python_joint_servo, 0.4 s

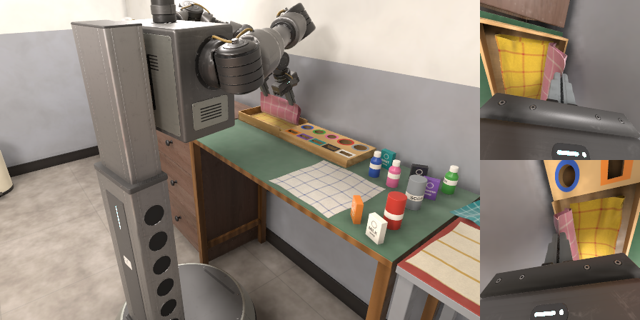R joints 102 -14 -121 62 -63 -1 87, 663 31 120, 44 -6 -90, -89 13 -45, 2. L joints 103 24 -119 85 -52 -7 53, 690 200 122, 44 -7 -89, 89 -13 45, 2. Torso joints 706. Base. Camera -485 -829 547, 62 64 -44, 71 -70 -2
right.servo_j([1.783, -0.245, -2.107, 1.078, -1.107, -0.009, 1.523])
right.gripper.move(0.002)
left.servo_j([1.801, 0.416, -2.069, 1.480, -0.900, -0.121, 0.927])
left.gripper.move(0.002)
torso.move(0.706)
base.move(0.000, 0.000, 0.000)

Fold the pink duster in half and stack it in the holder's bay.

right.servo_j([1.737, -0.228, -2.049, 1.118, -1.147, -0.060, 1.533])
right.gripper.move(0.000)
left.servo_j([1.780, 0.431, -2.077, 1.538, -0.909, -0.148, 0.956])
left.gripper.move(0.000)
